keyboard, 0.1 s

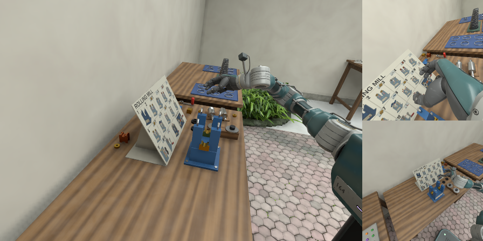R 145 309 846, -83 56 -3, -3 0 100, 52, tips 15 14 124, 24 80 125, 7 80 125, -10 40 66, -21 39 60. Base. Camera 1362, 4 49 87, 100 -8 0

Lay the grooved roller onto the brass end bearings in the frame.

B -3 -23 1.1
